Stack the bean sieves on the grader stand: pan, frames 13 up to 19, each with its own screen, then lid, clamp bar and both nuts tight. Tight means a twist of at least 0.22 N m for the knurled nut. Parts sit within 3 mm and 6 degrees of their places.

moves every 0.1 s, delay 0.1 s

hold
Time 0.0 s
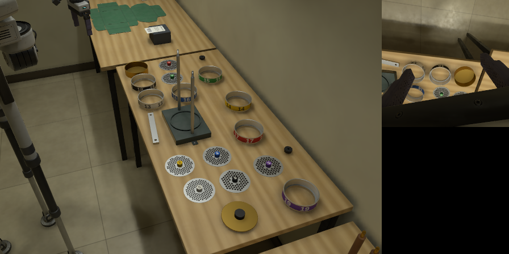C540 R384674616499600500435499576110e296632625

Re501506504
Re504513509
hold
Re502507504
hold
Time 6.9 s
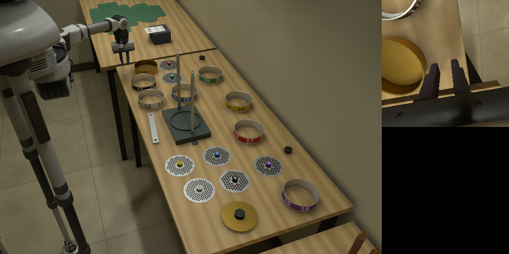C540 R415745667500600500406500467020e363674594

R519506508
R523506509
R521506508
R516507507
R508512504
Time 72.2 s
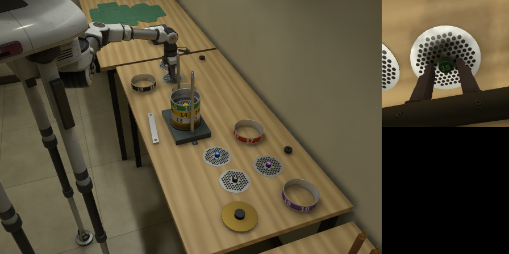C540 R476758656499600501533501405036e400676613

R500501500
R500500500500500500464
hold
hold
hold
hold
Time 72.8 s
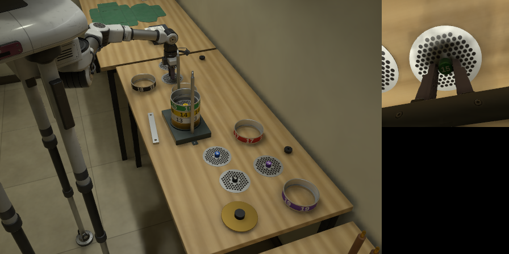C540 R476759656499600501533501405021e400676613

hold
R500498500
R500490499
R500479498
R498464492
R496454484
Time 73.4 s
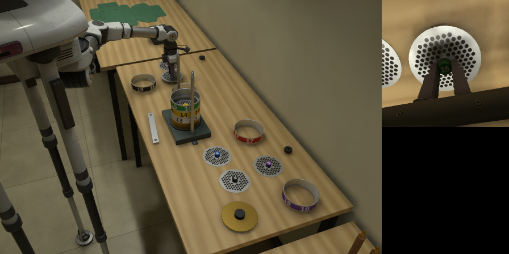C540 R476753655499600502533502405020e399674613

R494452474
R493456466
R491461460
R491465456
R490468453
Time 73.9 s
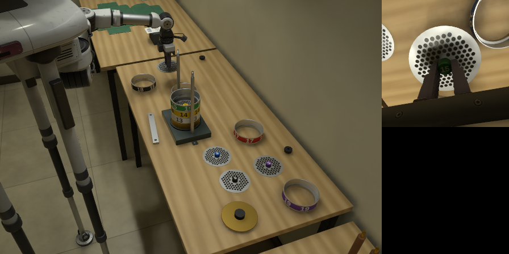C540 R472731639500600502533502406020e388660612

R491470452
R491472451
R491473450
R491472450
R491473450
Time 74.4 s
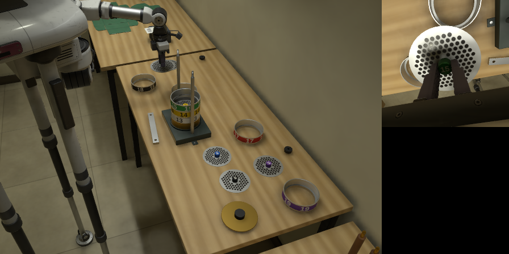C540 R467716614500600501533501406020e378648608

R491474449
R492476448e494485493
R497480447
R502486445e511497502
R508493444e522508509
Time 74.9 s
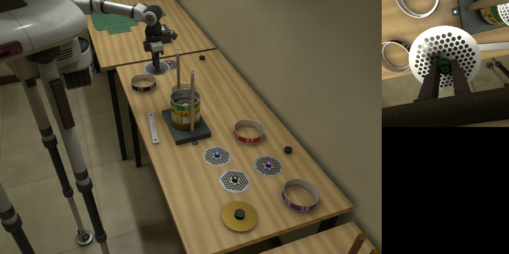C540 R463704588500600501533501406020e374639604

R514499445
R522506449
R528510454
R535515463
R542517474
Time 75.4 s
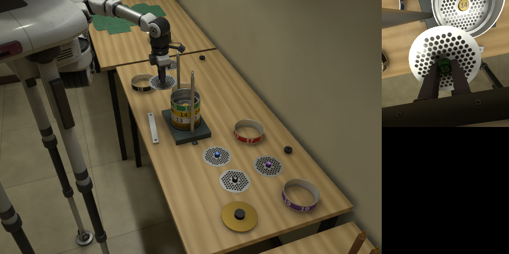C540 R472706561499600501533501406020e392638607

R545519485
R545519493e548513498
R535515500
R523509503
R510503503
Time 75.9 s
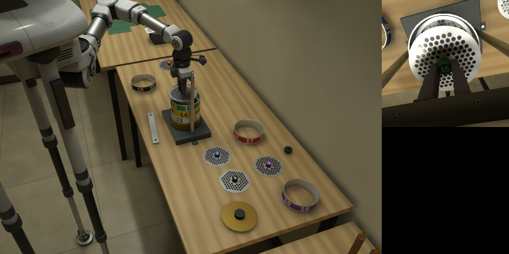C540 R493715556499600501533501406020e418642606

R503501501
hold
hold
R500502500
R500504500
R500506500
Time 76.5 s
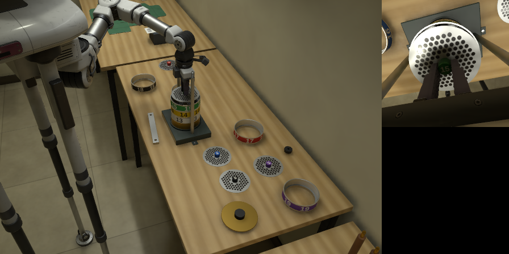C540 R494716556500600501533501406020e420642606

R500506500
R500506500
R500506500
R500507500
R499508500
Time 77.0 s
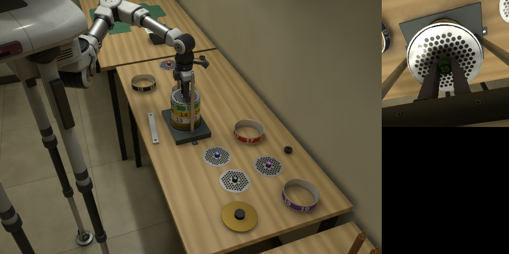C540 R494719556500600501533501406020e421644606

R500510500
R500511500
R500511500
R500510500
R500507500
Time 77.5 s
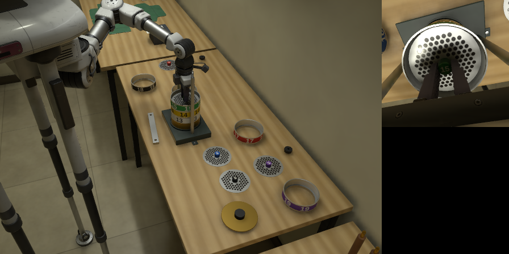C540 R494724556500600501533501406020e422646607

R500505500
R500503500
hold
hold
R500500500
hold
hold
hold
R500500500500500500516
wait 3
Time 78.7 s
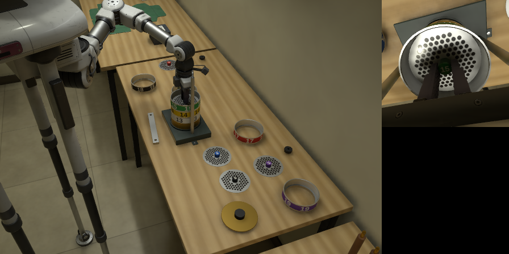C540 R494726556500600501533501406020e422647607

hold
hold
R500497500
R500489500
R499477500501501500500
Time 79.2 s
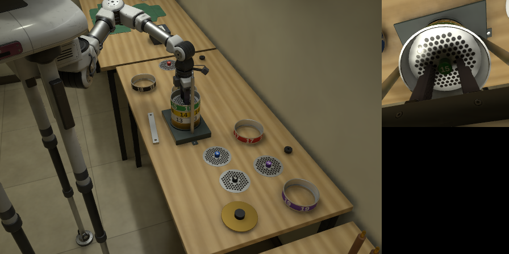C540 R494726556500600501533501406036e422647607

R499463501
R499453501500503500500
R498449498499506500500e492487497
R496452493500508500500e497499500
R495460486500509501500e503500500
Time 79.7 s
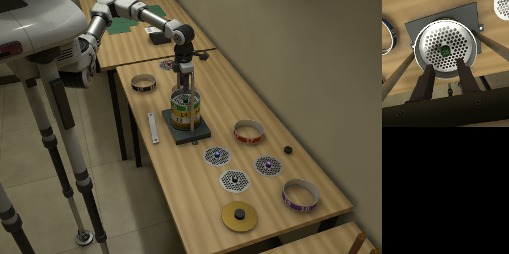C540 R494707556500600501529501404036e418639605

R494471481500509501484
R495484481500507500500
R496493485500504500500
R498498492
hold
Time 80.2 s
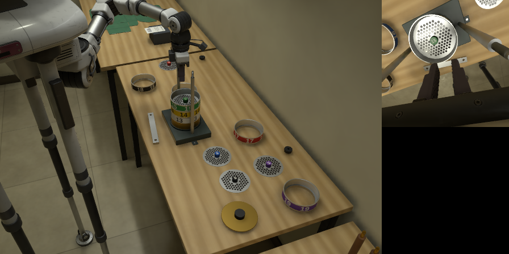C540 R491694548500600501516501401020e420637604

R500500500
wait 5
B504503500
B511509500
B521516500
B531524500
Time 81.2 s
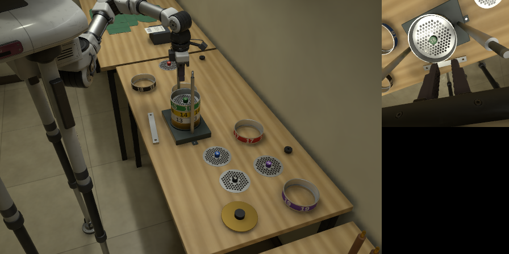C540 R491693549500600501516501401020e421637606

B540530500
B546535499
B550538499
B553541499
B554542500
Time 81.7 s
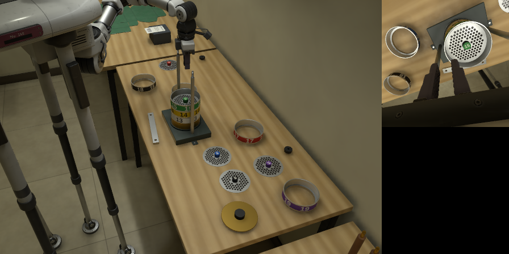C540 R497693574500600501516501401020e427637631

B553541500
B550539500
B546535499
B540530499
B532524500
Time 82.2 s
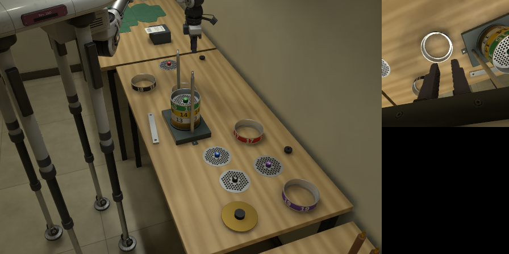C540 R505694607500600501516501401020e434637664

B522517500
B512510500
hold
hold
hold
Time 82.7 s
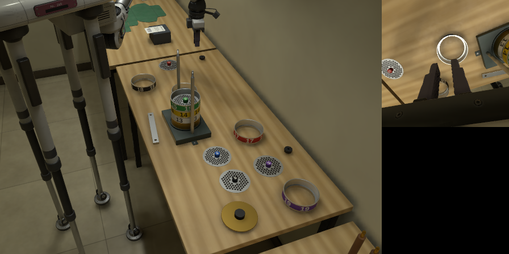C540 R508694620500600501516501401020e437637677

hold
hold
R497502492500501500500
R494505483500502500500
R491514473500502500500
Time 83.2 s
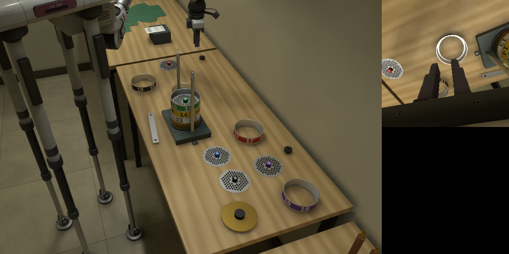C540 R507694619500600501516501401020e438637676

R489525468500502500500
R487536469500502500500
R487543474
R487548481499501500500
R489551486499502500500
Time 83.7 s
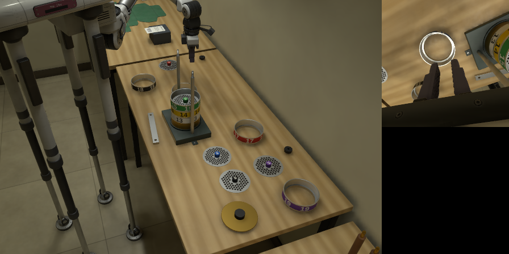C540 R501708605500600501512501401020e445639675

R490552491e513525502
R491551494500502500500e512528503
R491549496e510526502
R492545498500502500500
R494533499
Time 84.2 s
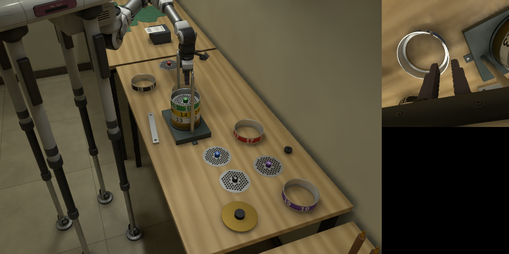C540 R495734600500600500509500400020e452652675

R497521500
R499510500
hold
hold
hold
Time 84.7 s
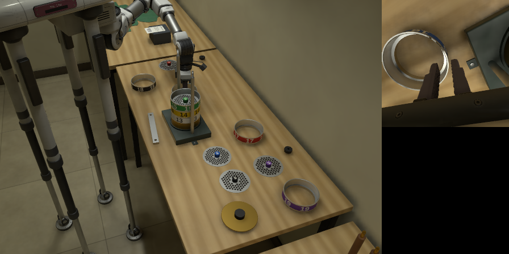C540 R494744600499600500508500400020e454657675

R499507500
R499515499
R499521498
R500521499
R499518499
R499514500
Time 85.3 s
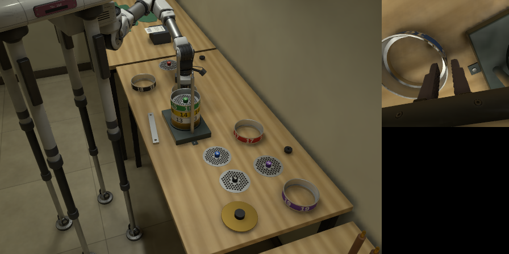C540 R493751599499600500507500400020e456661675

R500510500
R500506500
R501503500
hold
R500500500
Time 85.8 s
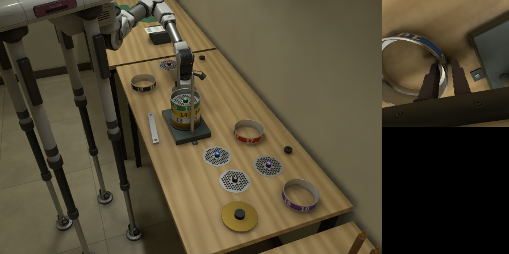C540 R493756599500600500508500400020e457664675

R499499500500501500480
hold
R500500500
hold
hold
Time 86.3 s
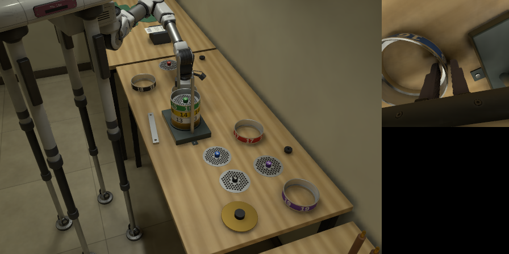C540 R493756599500600500507500400010e457664675

hold
R500498500
R501490500
R503478499500502500500
R509463497501509499500
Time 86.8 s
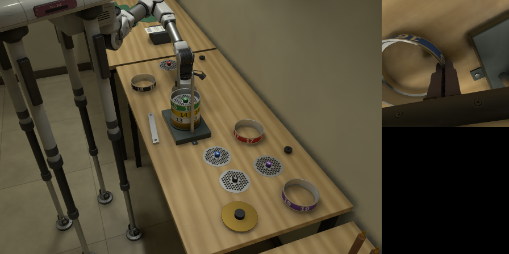C540 R493755599499600500507500400002e456664675

R515451495501516499500
R518447493500519500500
R519449491500520501500
R519452489500520501500
R520453485500521500500
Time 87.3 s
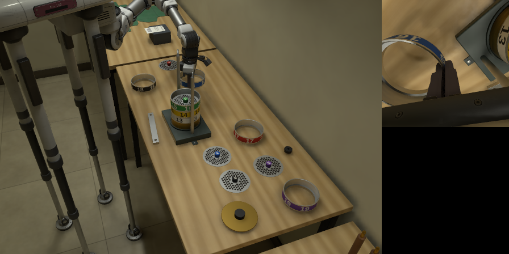C540 R501732596500600500481501402002e457650672

R519455479500521500500
R517457472500521500500
R511460464500520500500
R505464457500520500500
R494470453500520500500
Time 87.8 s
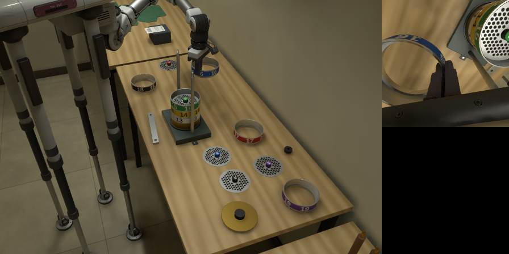C540 R509709584500600500447500415002e467641663

R485477453500521500500
R476487458500521499500
R471495464500520500500e519500480
R467504471500520500500e517505484
R465512477500520500500
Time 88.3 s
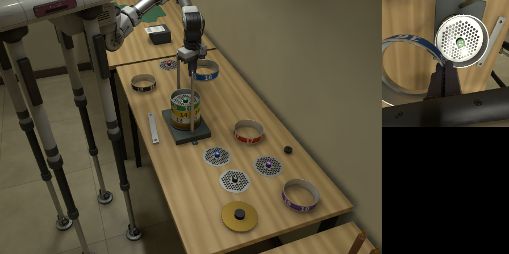C540 R501699562500600501420501440002e479637649

R463520481500519500500
R463525484500516500500
R470522489500510500500
R481515494500504500500
R491507498
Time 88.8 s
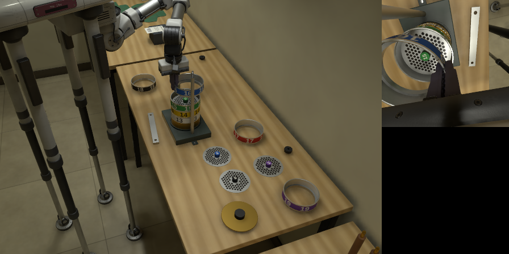C540 R482709553500600501406501466002e486640642

hold
R500500500
hold
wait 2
R500504500
R500508499
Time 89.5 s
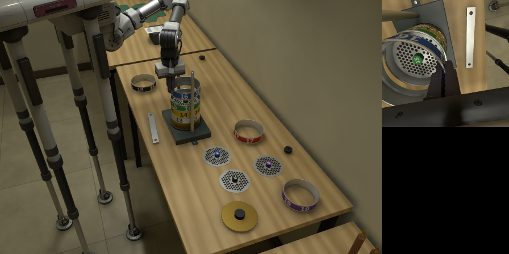C540 R480711552500600501406500467002e487641641

R500511499
R500511499
R500510500
R500509500
R500507500
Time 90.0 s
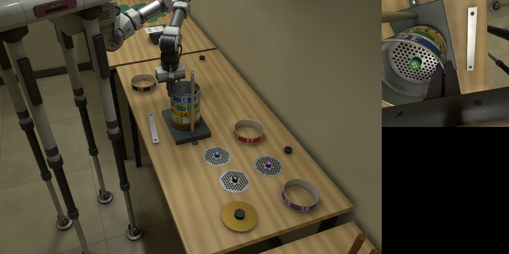C540 R480716552500600501406500467002e488643641

R500505500
hold
R500501500
hold
hold
R500500500
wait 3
R500500500500500500518
hold
hold
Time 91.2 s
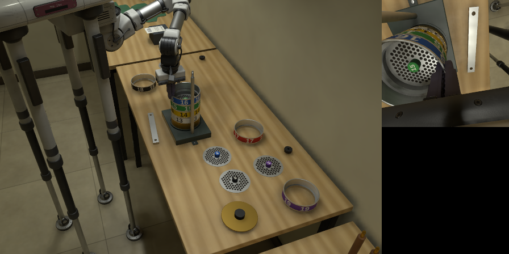C540 R480718552500600501406500467002e489644640

hold
hold
hold
R500497500
R500488500
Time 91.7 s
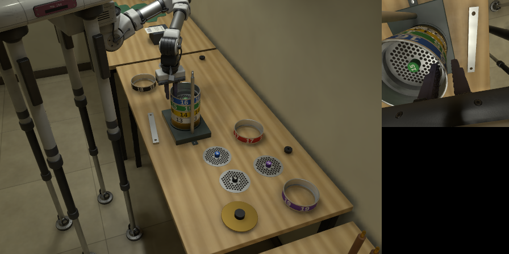C540 R480718552500600501406500467020e489644640

R501475499
R501460499500498500500
R503449498500494500500e493486502
R507445496500488500500e498493500
R512447493500484500500e500489493
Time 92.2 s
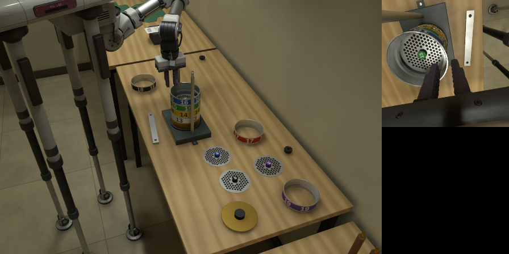C540 R481700551501600500408501462020e486638641

R519450488500481501500e503486486
R524455483500480501516e509491479
R530462478500481500500e511491474
R535473475500481500500e509486470
R539484472501481500500e508486468
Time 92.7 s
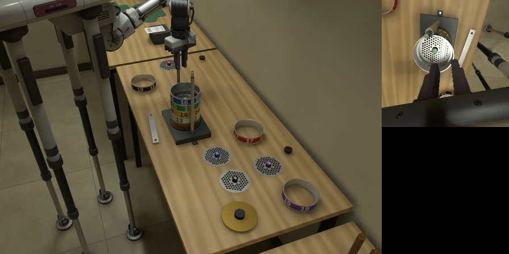C540 R493677542500600500425500434026e488633634

R540497470500481500500e513498466
R539510470500481499500e519514467
R535523472500480499500e519518470
R529535474500480499500
R523543476500480499500
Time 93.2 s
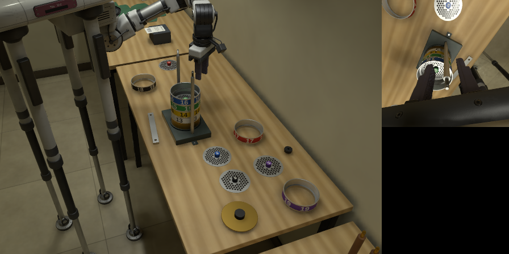C540 R512680527500600501452501412036e495634617

R518550480500481499500
R515553482500481500500
R512556484500481500500
R510556485500481499500
R510555487499481499500
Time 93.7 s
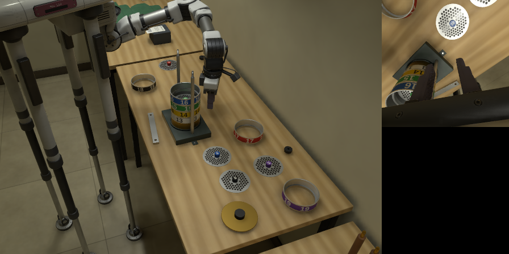C540 R520705518500600501485501401036e501643607

R510554487499481499500
R509555487500481500500
R509554486500482500500e506530483
R509551487500482500500e505531483
R508544490500484499500
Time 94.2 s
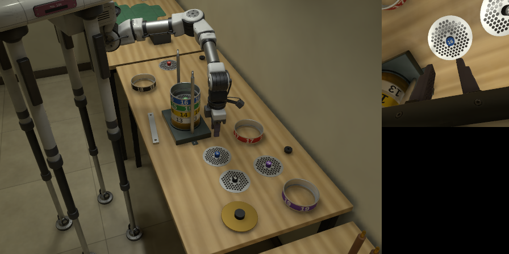C540 R525733511501600501518501402036e504656598

R505532493500489499500
R503519495499493499500
hold
R501501499500499500500
hold
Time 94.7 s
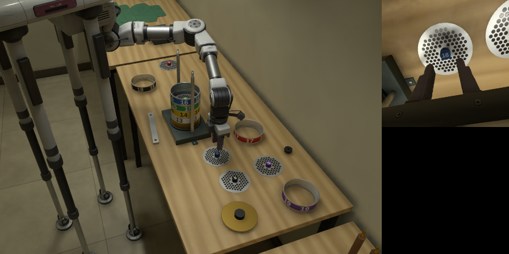C540 R527745508501600501533500406036e505665593

R500500500
hold
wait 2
R500500501
hold
hold
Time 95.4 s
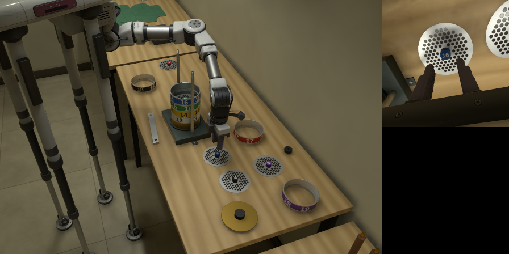C540 R527745508501600501533501405036e505665593

hold
R500509499
R500518499
R500524500
R500524500
R500521500
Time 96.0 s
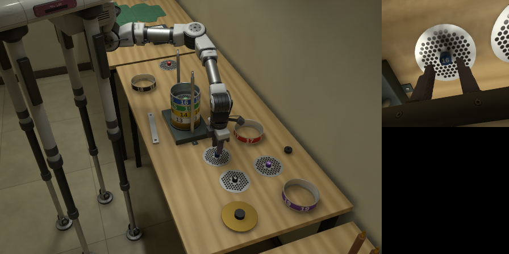C540 R527752508501600501532501405036e505668592

R500517500
R500511501
R500507500
hold
R500501500
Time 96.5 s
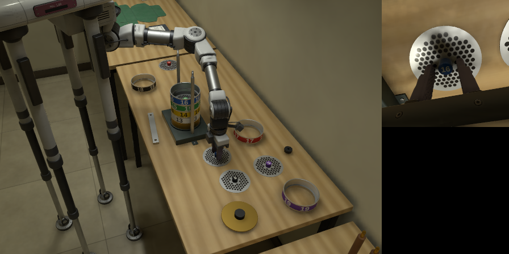C540 R527759508501600501532501405036e505672591

R500500500
R500500500500500500464
hold
hold
hold
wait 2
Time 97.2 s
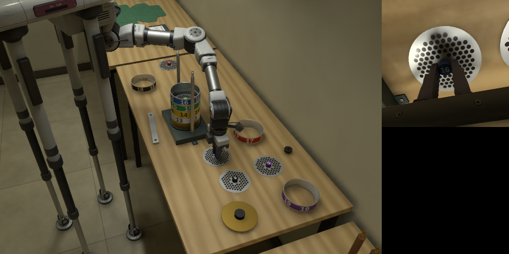C540 R527759508501600501532501405020e505672591

R500495500
R500486500
R497472500
R492458500
R486450501
R479449501
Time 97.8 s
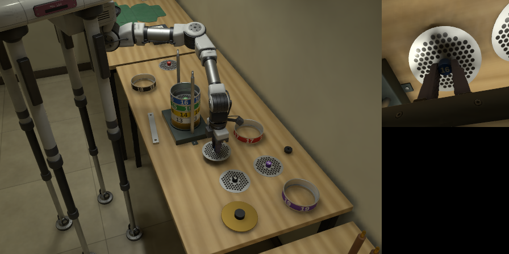C540 R525749508501600501533500405020e505666593

R472452501
R467456501
R462460502
R459463503
R457465505
